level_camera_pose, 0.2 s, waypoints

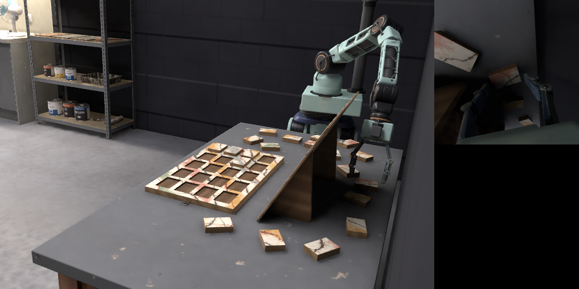R 530 555 1324, -17 93 -31, 88 1 -47, 91. Base. Camera 599, 1 33 94, 100 -4 0
R632639581483593469588501453091 B500500500

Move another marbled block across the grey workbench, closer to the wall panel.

R632642581483594470588501452091
